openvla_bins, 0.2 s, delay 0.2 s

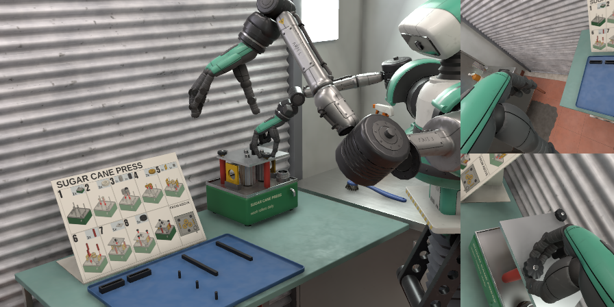R 122 2 1913, 5 96 27, -98 -1 21, 27, tips 11 25 124, 24 68 125, 6 66 125, -10 40 59, -21 40 53. L -9 -89 1129, 4 96 27, 100 -2 -8, 96, tips 15 12 123, 21 -106 124, 4 -106 125, -13 -107 122, -28 -104 102. Base. Camera 739, -4 -96 -26

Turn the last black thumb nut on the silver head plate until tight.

128 128 128 126 65 110 87 128 127 128 128 128 128 128 129 128 128 128 128 128 128 128 128 128 128 128 128 128 255 128 128 128 128 128 128 128 128 128 128 128 128 128 128 128 128 128 128
